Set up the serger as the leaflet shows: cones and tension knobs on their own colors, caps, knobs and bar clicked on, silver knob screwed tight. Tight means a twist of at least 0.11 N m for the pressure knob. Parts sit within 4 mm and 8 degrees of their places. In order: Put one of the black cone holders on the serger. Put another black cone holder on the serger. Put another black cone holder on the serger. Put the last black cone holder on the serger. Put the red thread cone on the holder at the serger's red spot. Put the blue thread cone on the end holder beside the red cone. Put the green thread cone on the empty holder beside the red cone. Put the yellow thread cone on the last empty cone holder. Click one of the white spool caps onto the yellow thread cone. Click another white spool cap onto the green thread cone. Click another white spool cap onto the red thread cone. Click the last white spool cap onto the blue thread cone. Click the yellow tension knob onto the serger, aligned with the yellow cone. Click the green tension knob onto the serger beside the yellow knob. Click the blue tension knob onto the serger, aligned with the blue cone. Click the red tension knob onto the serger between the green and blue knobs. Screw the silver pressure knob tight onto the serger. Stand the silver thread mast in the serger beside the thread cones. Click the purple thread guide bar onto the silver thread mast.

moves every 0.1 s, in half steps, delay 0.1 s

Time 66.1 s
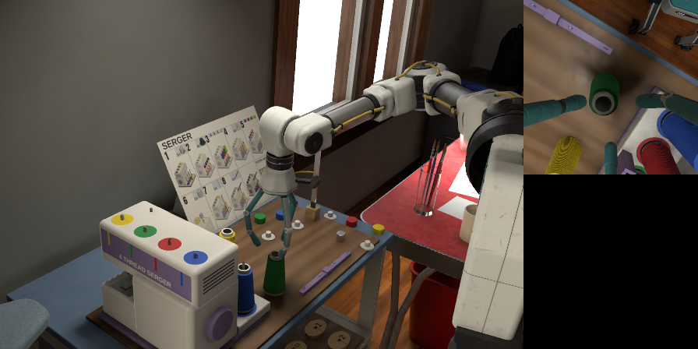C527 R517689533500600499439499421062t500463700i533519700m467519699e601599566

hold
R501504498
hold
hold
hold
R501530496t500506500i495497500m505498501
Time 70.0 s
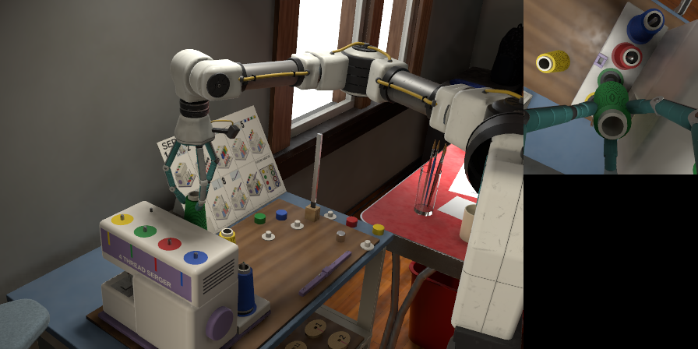C527 R471657526500600500439499421035t500477699i522513699m479512699e559587552

R503590497
R501610498e501552498
R501618496e500556496
R501612496e498548495
R501594496
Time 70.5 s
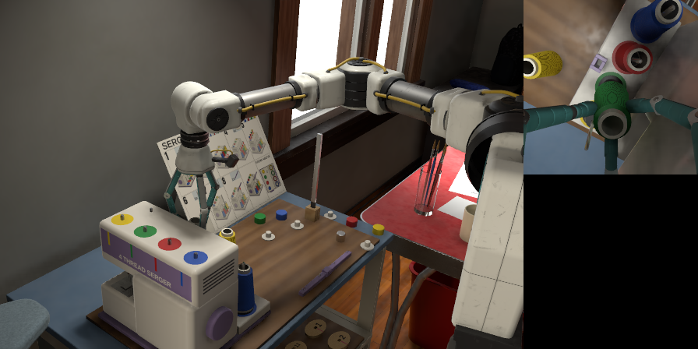C527 R471678526500600499439500421035t500477699i522512699m480512699e559596551

R501570498
R501544496i483489494m515491495
R501524496
R501512496
hold
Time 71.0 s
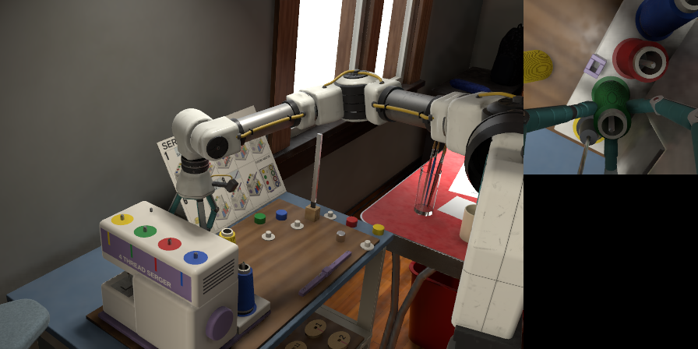C527 R471688526500600500439500421035t500477699i522512699m480512699e559601550

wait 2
R501496498t500509498i487491496m511493497
R501492498t500503499i495497499m504498499
R501490498t500499500i501500500m499500500
R501484496t500499500i501501500m499501500
R503468497t500499500i502501500m499501500
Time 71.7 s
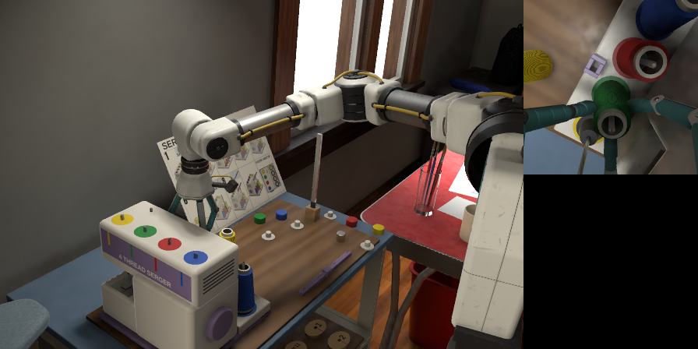C527 R471687526500600500439500421039t500475699i524513699m478513699e559601550

R504450501t500498500i502501500m498501500
R514432523t500494500i505503500m495503500
R528426548t500489500i509505500m490506500
R543446576t500490500i507504500
R552476595e562484534
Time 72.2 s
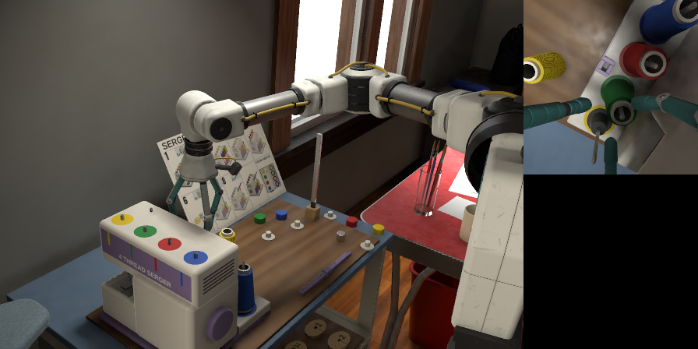C527 R474676532499600500439499421058t500465699i532518699m469518699e564596554

R554512602i501501500m498501500
R554536602
R551560594
R545570585
R534568561
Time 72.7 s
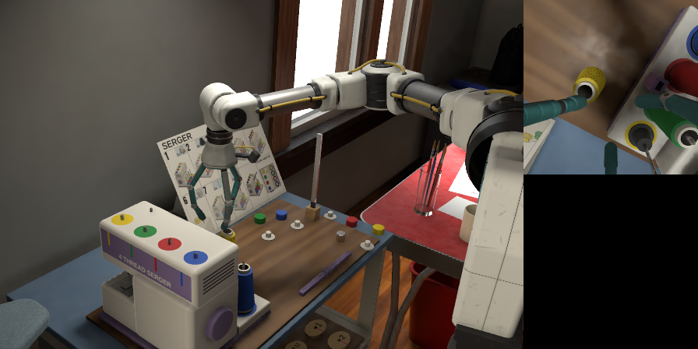C527 R484683552500600499439499421061t500463699i532519699m468519699e576598559

R522558537
R511536515
hold
hold
hold
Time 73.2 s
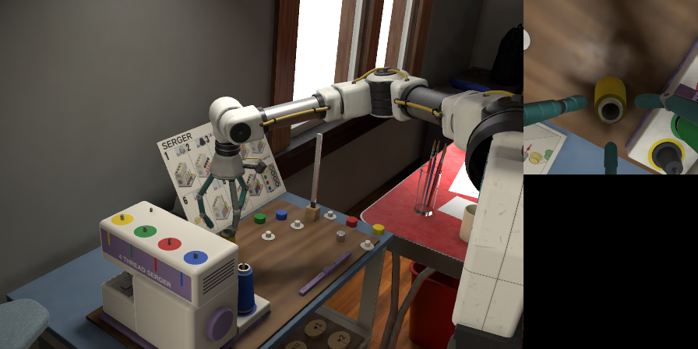C527 R487691557500600500439500421061t500463699i532519699m468519699e578601560

hold
R503528497502498501500t500505500i495497500m504497500
R506556496t500510500i490495500m509495500e495520496
R506556496t500511500i490494500m510494500
R503534497t500511500i490494500m510494500
Rt500502500i496498499m503498499
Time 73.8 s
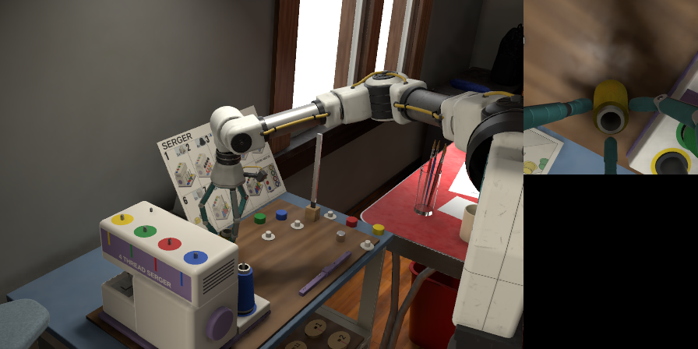C527 R487699557500600500440500420040t500473699i523513699m477513699e577604559

Rt500506498i491495497m508496497
Rt500511496i484491494m514492495
Rt500513496i484490494m516491495
Rt500512497i484490495
R501496498m514492496
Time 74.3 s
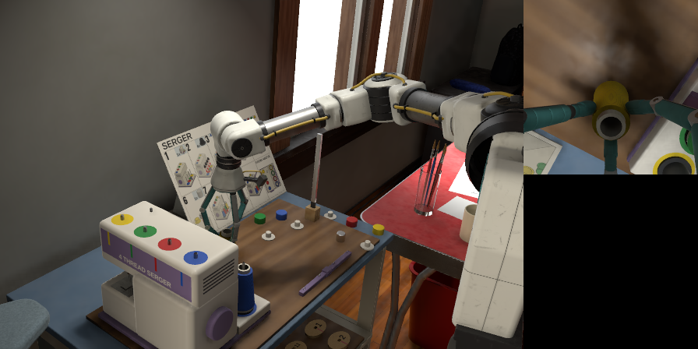C527 R487699557500600500440500420035t500476698i521512699m480512698e577604559

R501490498
R501478498
R500456496
R498430495
R491402490
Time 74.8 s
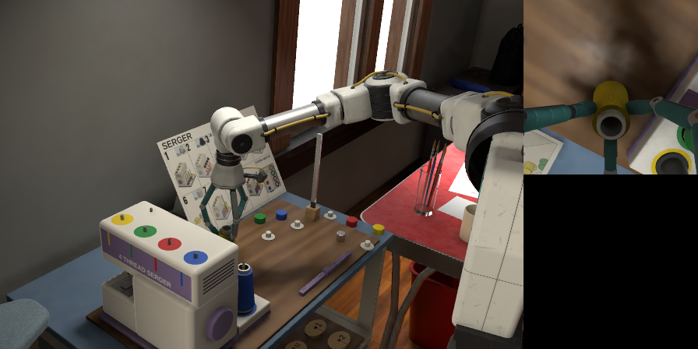C527 R487694557499600500440500420035t500476698i521513699m480512698e578602560

R484382485
R473372476e477448497
R463370470
R451376461i485489495
R439382454
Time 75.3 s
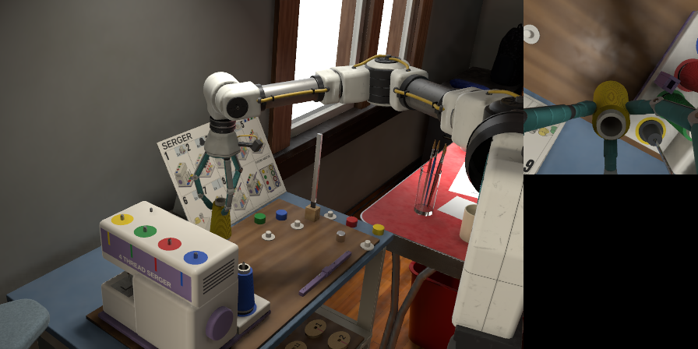C527 R482671553499600500440500420035t500476698i521513699m480512698e574592559

R426396444
R415412438
R405440431
R402466428e399482435
R419492439
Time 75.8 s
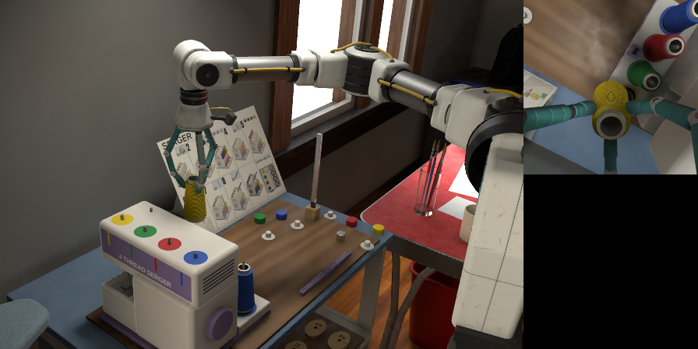C527 R464655541500600500440500420035t500476698i521512699m480511698e556586549

R444506456
R472508478
R489504489
Ri485488495
hold
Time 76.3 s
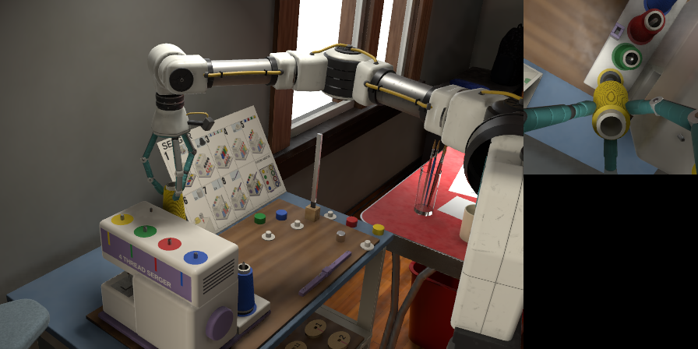C527 R457656536500600500440500420035t500476698i521512699m480511698e549586544

hold
hold
R503522497
R503552499
R503590499
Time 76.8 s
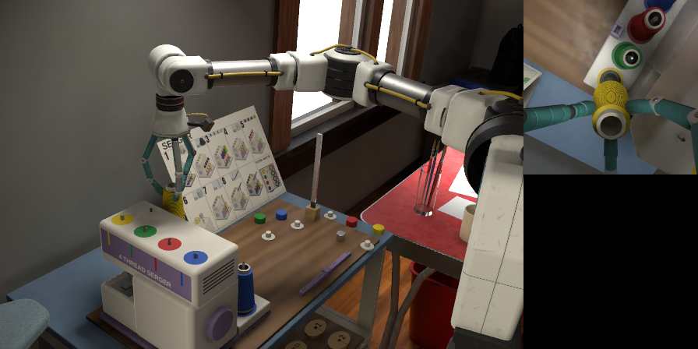C527 R457659536499600500440500420035t500475698i521512699m480512698e550588544

R501612498
R501618496e499556493
R501612496e499552491
R501590496e499542491
R501570496e495536491
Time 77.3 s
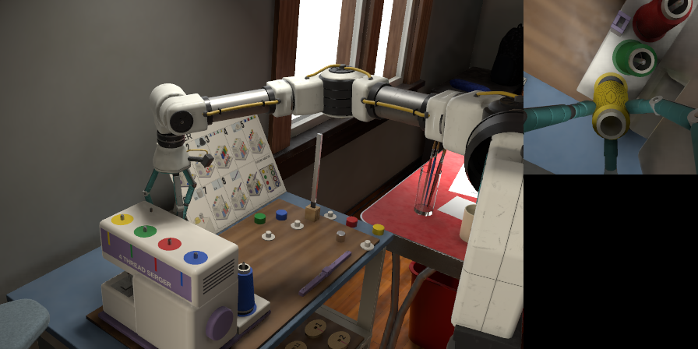C527 R457682536500600500440500420035t500475698i521512699m480512698e549598543

R501546496e500524494
R501526496
hold
hold
R501498498
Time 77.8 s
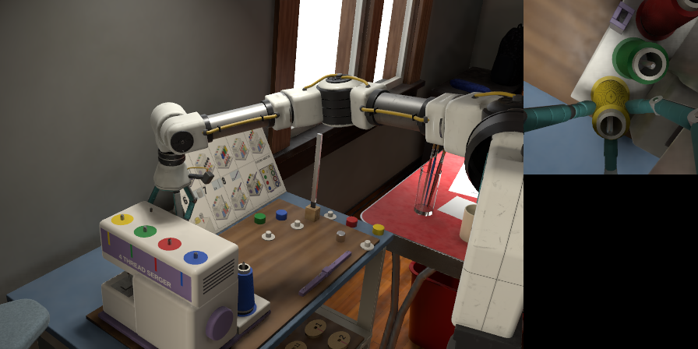C527 R457688536500600500440500420035t500475698i521512699m480512698e549601542

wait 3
R501496496t500506499i492494498m507496499
R501492496t500501500i500500501m500500501
R501490496t500499500i501500500m499500500
R501484498t500498500i501501500m499501500
R503466499t500498500i501501499m498501499
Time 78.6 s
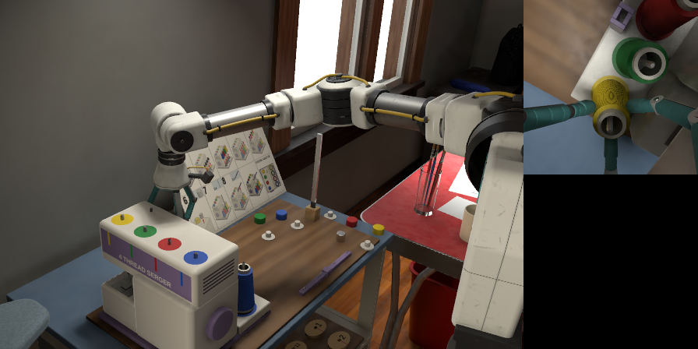C527 R457687536500600500440500420039t500473699i523513699m479512699e549601543

R506446500t500498500i502501500
R523428518t500491500i508505500m491505500
R545424538t500491500i509505500m490505500
R570448563t500493501m492505501
R588482581t500497501i503502500e583486557
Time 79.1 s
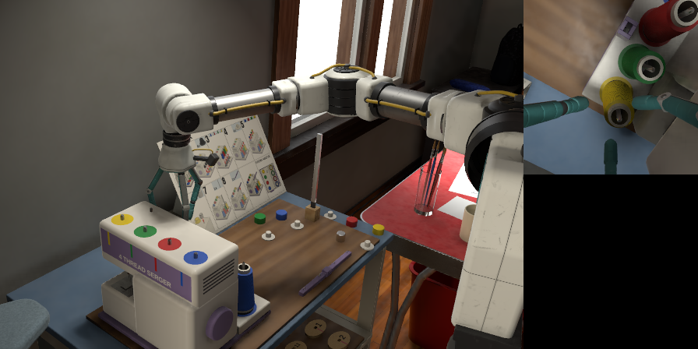C527 R462676541499600500440500420060t500464699i532518699m469518699e555596548

R598516589
R599534592m499500500
R596546588
R596554588
R594558588500502500500
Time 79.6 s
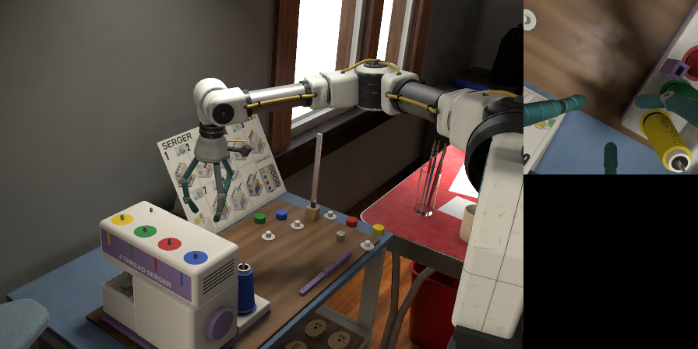C527 R481682560499600500440500420062t500462700i533519699m467519699e573597559

R593562585e574518526
R591564584
R590566582
R590570582
R588572581
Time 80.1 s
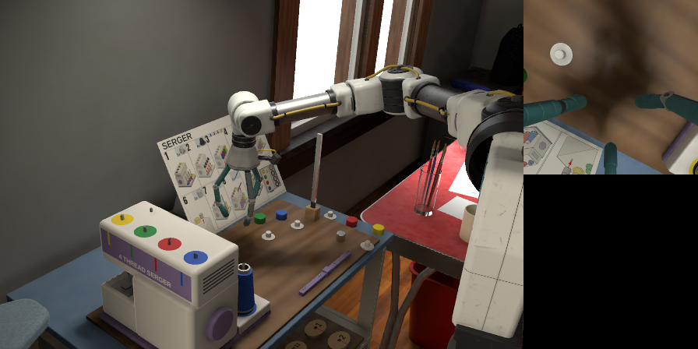C527 R499696578499600500439499421062t500462700i533519699m467519699e589601563

R588574581
R581574576
R565568559
R541558536
R521536517e496510499
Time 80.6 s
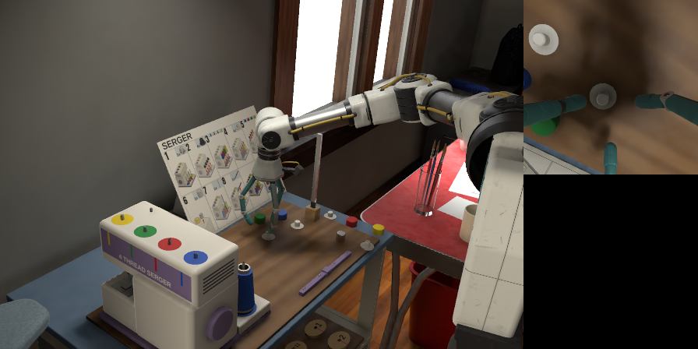C527 R514711592499600500439499421062t500462700i533519699m467519699e597606564

R509516506
hold
hold
hold
hold
R504514495501500498500t500506500i495497500m505497500
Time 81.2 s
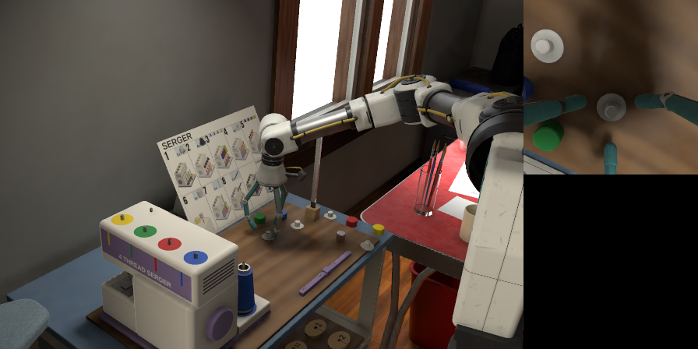C527 R515713593499600500439500421062t500462700i533519699m467519699e596606564

R504526495t500512500i491495500m510495500
R504528495t500513500i490494500m510494500
R503516497t500513500i490494500m511494500
R503504497500500500500t500513500i490494500m510494500
Rt500513500i490494500m510494500
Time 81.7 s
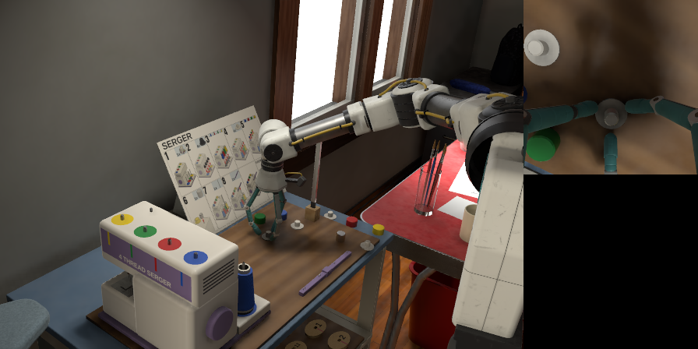C527 R515717593500600500439500421028t500481700i519511699m481511700e595608563

Rt500506500i490494500m510494500
Rt500505500i496498500m504498500
Ri496498500m505498500
Rt500505498i495498498m505497498
Rt500509496i489494495m512493495
Rt500512495i484491493m516490493
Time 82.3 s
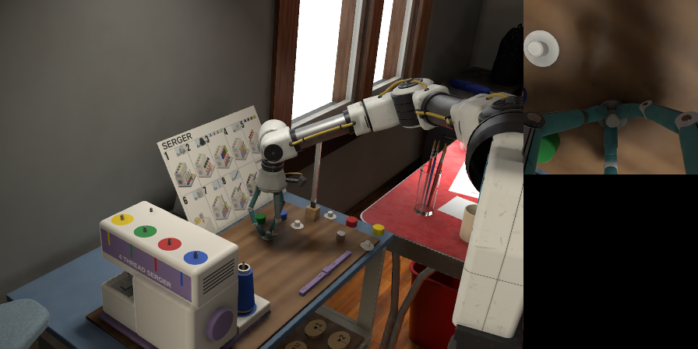C527 R515717593500600500439500421011t500490699i512507700m489506700e595608563

R500492496m516491493
R500486496
R493470491m516492493
R480452479
R464432462
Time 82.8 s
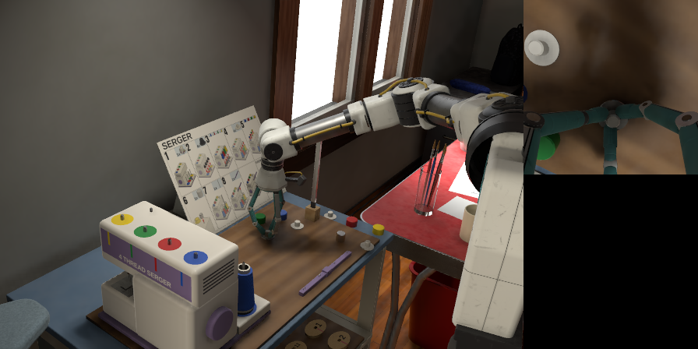C527 R515715592500600500439500421009t500491699i511506699m490506699e596606564

R445414443
R430404428
R420402420e448474494
R417404417i484492494m515493494e441470491
R415404416
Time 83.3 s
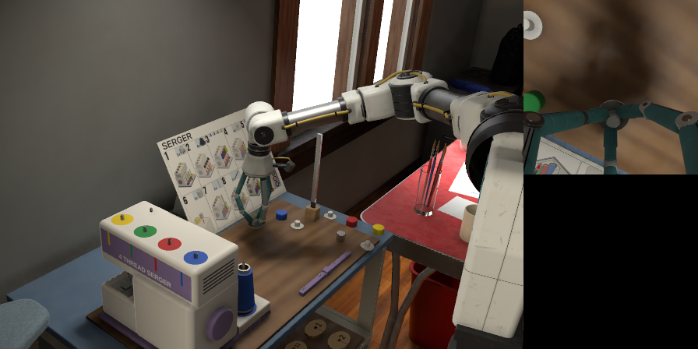C527 R502699580500600500439500421009t500491699i511506699m490506699e589601563

R412408413
R411412410
R410418408
R408422407
R405432405e404476461
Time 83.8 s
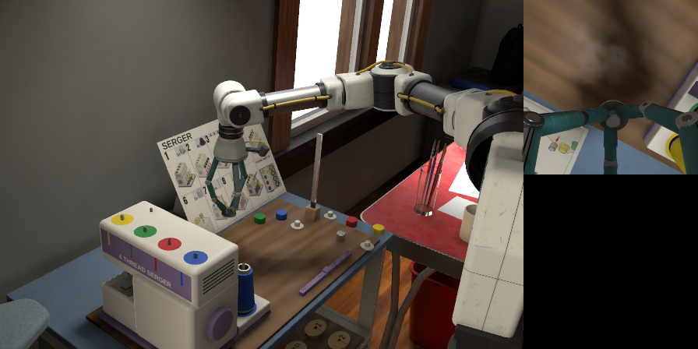C527 R485681563500600500439500421009t500491699i511506699m490506699e574596559

R402440402
R399458399
R397478398m516494494
R409498409
R432512429500500500500
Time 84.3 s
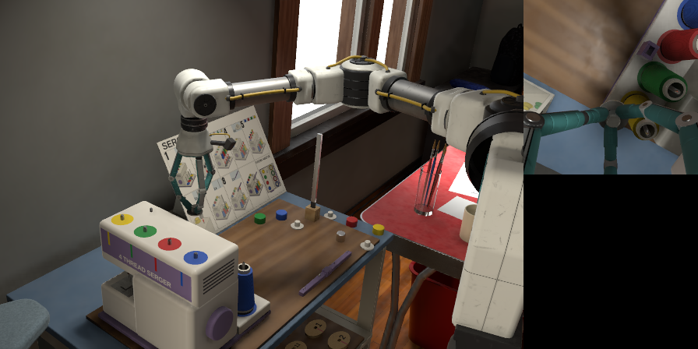C527 R464672544500600500439500421009t500491699i511506699m490506699e554594548

R460514456
hold
hold
hold
hold
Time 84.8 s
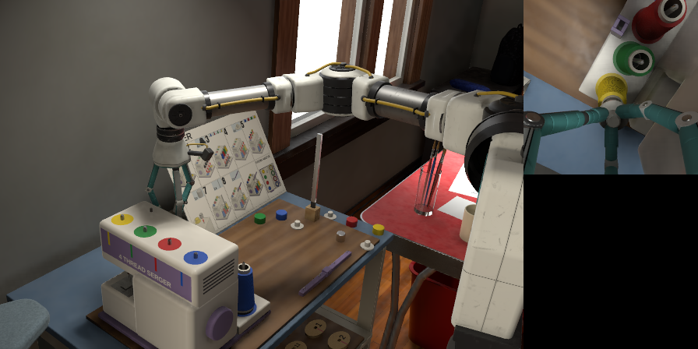C527 R457675537501600500439500421009t500491699i511506699m490507699e549595544

R503506499t500513496i479490491m519491492
R503516499t500513495i478489490m520490491e501506498
R503524499e497508497
R503526499t500513495m521490491
R501530496
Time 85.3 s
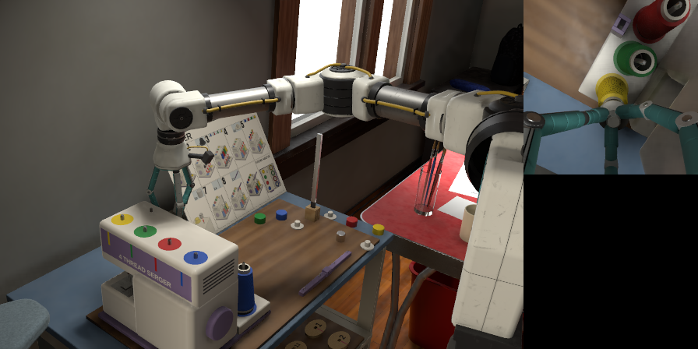C527 R457677537500600500439500421009t500492698i511506699m490506699e549596543

R501532496i479490491
R501528496
hold
R501506498i478491491m519491492
R501494498
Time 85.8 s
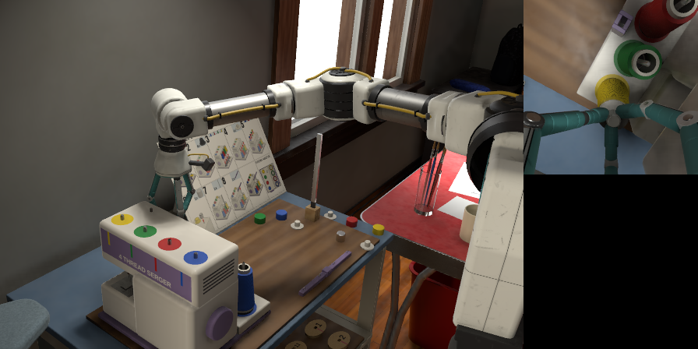C527 R458681537500600500439500421009t500492698i512506698m491506698e549598543

R501492498
hold
hold
hold
R501496496t500506498i488495496m510495496
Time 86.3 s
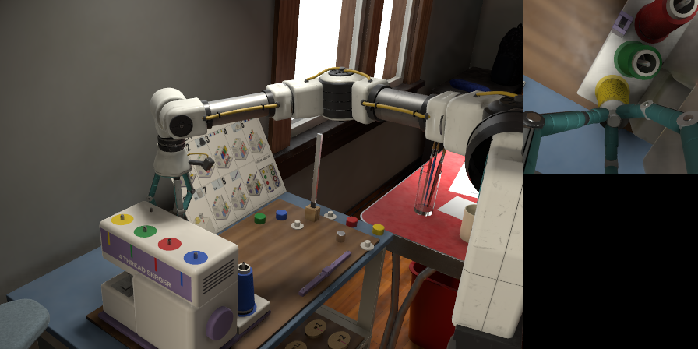C527 R458680537501600500439500421009t500492698i512507699m491506699e549598543

R501498496t500499500i499500500m501500500
R501496496i501500500m499500500
R501488496t500499500i501501500m499501500
R504472500t500499500i501501500m499501500
R512454507500502500500t500498500i502501500m498501500
R539452531500512500500t500489500i508505500m492504500
R569464558500522500500t500487501i509506500m491505500e564480550
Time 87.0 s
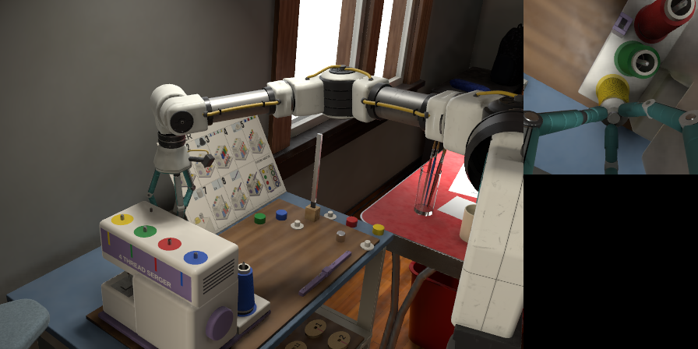C527 R458676538500600500439500421016t500488699i515508699m488508699e551596545

R591486580500532500500i506504500
R600504588500536500500i501501500
R603520587500538500500t500498500
R603528587500538500500m499500500
R601532586500538500500e596508541
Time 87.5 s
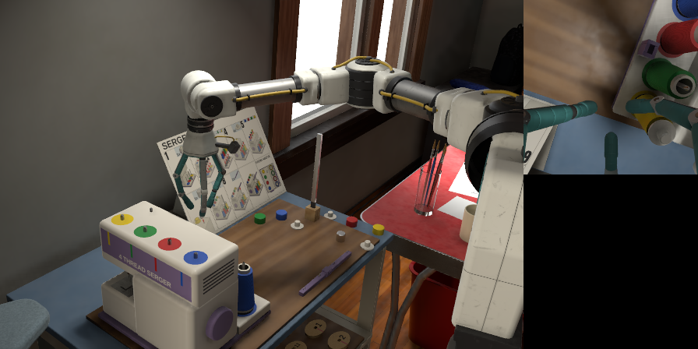C527 R476675554500600500423500437036t500475700i522513699m479513699e570595557

R601534586500538500500
R599538585501536498500
R600540584501536498500
R600544584500536500500
R598544583500538500500
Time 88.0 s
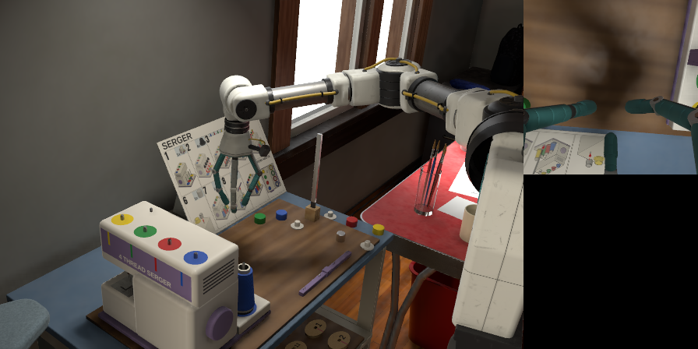C527 R495683572500600500409500458037t500475700i522513699m478512699e588597564

R598546583500538500500
R595548584500538500500e565508509
R595550584500538500500e560508507
R596552582500538500500e559506504
R596556582500536500500
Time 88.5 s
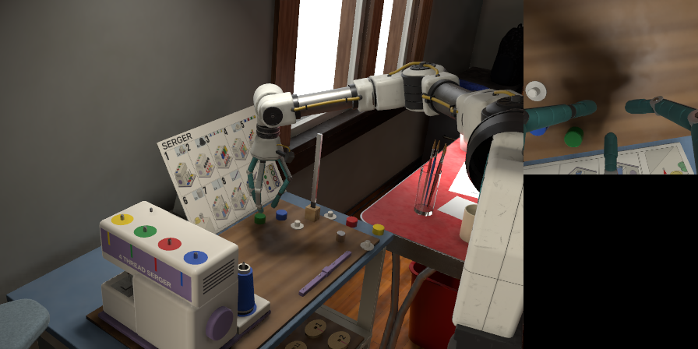C527 R514693589500600499401500484037t500475700i522513699m478512699e603599566

R594560581502536501500
R591564578502536501500
R584568571502536501500
R563566551500526500500
R539556531
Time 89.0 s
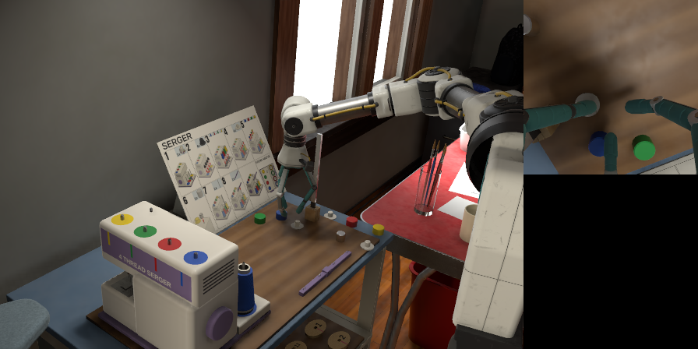C527 R532707606499600500400500509037t500475700i522513699m478512699e610602566

R518536514
R507516503503502499500
hold
hold
R501498496
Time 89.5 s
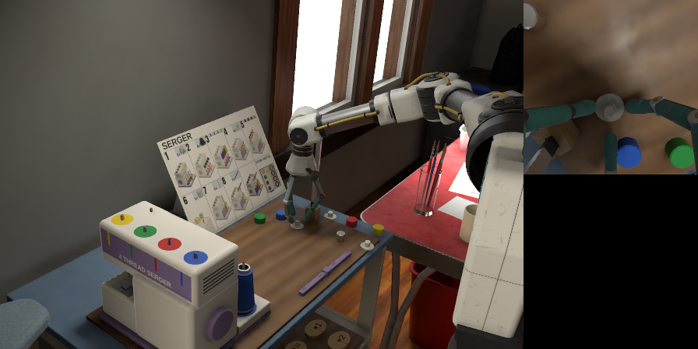C527 R536713609500600500401500513037t500475700i522513699m478512699e610604565

hold
R503506497t500506500i496497500m504497500
R504522495t500511500i491495500m509495500
R505528493t500512500i490494500m510494500
Rt500506500i490494500m510495500
